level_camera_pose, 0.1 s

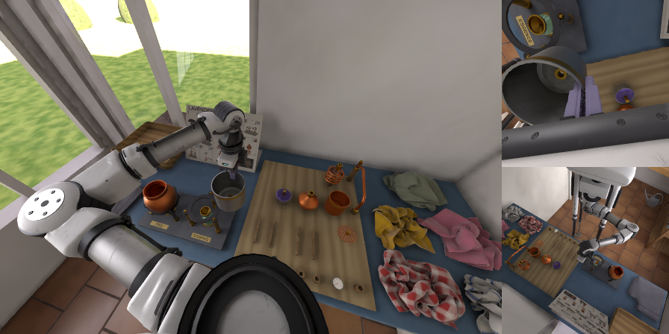R -59 454 381, -1 100 -2, 27 3 96, 4. Base. Camera 700, 0 74 68, 100 0 0
R485614345499600498527503596004 B500500500

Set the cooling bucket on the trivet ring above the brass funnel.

R474611337499600497527503596000
